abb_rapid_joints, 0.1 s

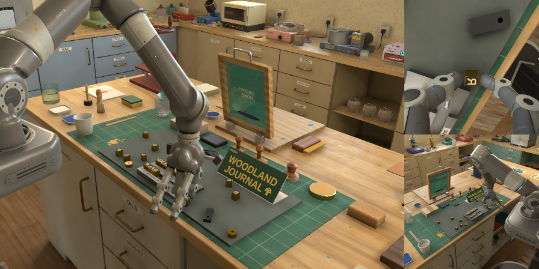R joints -13 57 -50 119 53 50 76, 440 -226 40, -6 -1 -100, -98 -17 6, 26, tips 0 -26 176, 30 125 157, 0 23 178, -30 125 157. Torso joints 878. Base. Camera -332 -832 693, 74 53 -42, 59 -81 2
MoveAbsJ [-13.4,56.6,-50.3,119.1,53.2,49.8,75.8], vmax, fine, tool0;
g_MoveTo 26.1;
Set_thumb [0.0,-26.0,176.0];
Set_index [30.3,125.0,156.7];
Set_middle [0.0,23.4,178.4];
Set_ring [-30.3,124.5,156.7];
Set_torso [878.3];
Set_base [0.0,0.0,0.0];

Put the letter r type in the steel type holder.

g_MoveTo 17.6;
Set_thumb [0.0,-21.5,176.0];
Set_index [30.3,124.6,157.0];
Set_middle [0.0,17.9,178.4];
Set_ring [-30.3,124.6,156.6];
